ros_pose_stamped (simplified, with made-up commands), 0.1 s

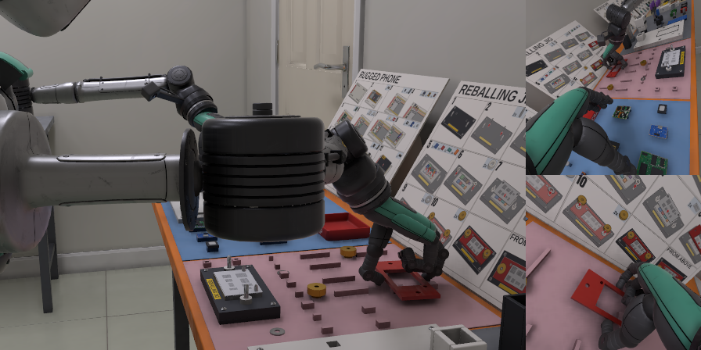R 668 9 3, 0 1 -100, 99 -12 0, 35, tips 15 12 111, 16 81 111, 6 43 74, -10 40 66, -21 39 60. L 478 321 90, 0 -30 -96, -63 75 -23, 96, tips 15 12 123, 21 -106 124, 4 -106 125, -13 -107 122, -28 -104 102. Base. Camera 276 -734 335, 24 95 -21, 97 -25 0
right_pose: {position: {x: 0.6676, y: 0.0087, z: 0.0031}, orientation: {x: -0.748, y: -0.664, z: -0.003, w: 0.002}}
right_gripper: {position: 0.0347}
right_thumb: {thumb_x: 0.0154, thumb_y: 0.0123, thumb_z: 0.1107}
right_index: {index_x: 0.0157, index_y: 0.0807, index_z: 0.1113}
right_middle: {middle_x: 0.0063, middle_y: 0.0433, middle_z: 0.0739}
right_ring: {ring_x: -0.0097, ring_y: 0.0401, ring_z: 0.0662}
right_little: {little_x: -0.0211, little_y: 0.0391, little_z: 0.0595}
left_pose: {position: {x: 0.4783, y: 0.3207, z: 0.0895}, orientation: {x: 0.328, y: -0.933, z: 0.141, w: 0.049}}
left_gripper: {position: 0.0960}
left_thumb: {thumb_x: 0.0151, thumb_y: 0.0120, thumb_z: 0.1231}
left_index: {index_x: 0.0211, index_y: -0.1057, index_z: 0.1242}
left_middle: {middle_x: 0.0040, middle_y: -0.1062, middle_z: 0.1253}
left_ring: {ring_x: -0.0125, ring_y: -0.1069, ring_z: 0.1216}
left_little: {little_x: -0.0281, little_y: -0.1044, little_z: 0.1022}
base: {forward: 0.0000, left: 0.0000, turn_left: 0.000}

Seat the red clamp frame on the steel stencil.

right_pose: {position: {x: 0.6677, y: 0.0087, z: 0.0032}, orientation: {x: -0.748, y: -0.663, z: -0.003, w: 0.002}}
right_gripper: {position: 0.0284}
right_thumb: {thumb_x: 0.0164, thumb_y: 0.0173, thumb_z: 0.1067}
right_index: {index_x: 0.0167, index_y: 0.0757, index_z: 0.1073}
right_middle: {middle_x: 0.0063, middle_y: 0.0439, middle_z: 0.0734}
right_ring: {ring_x: -0.0098, ring_y: 0.0401, ring_z: 0.0662}
right_little: {little_x: -0.0209, little_y: 0.0390, little_z: 0.0596}
left_pose: {position: {x: 0.4782, y: 0.3206, z: 0.0892}, orientation: {x: 0.328, y: -0.933, z: 0.141, w: 0.050}}
base: {forward: 0.0001, left: 0.0000, turn_left: 0.000}
